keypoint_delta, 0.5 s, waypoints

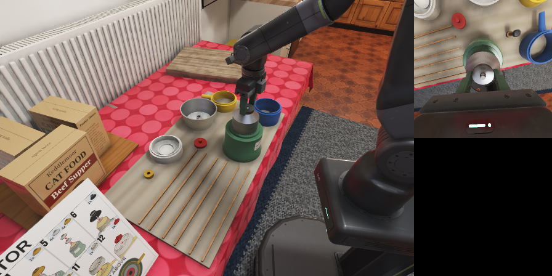R 138 472 645, 0 100 0, 62 0 79, 48. Base. Camera 687, 0 69 72, 100 0 0

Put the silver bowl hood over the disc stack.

R500498500489500486511500514 B500500500
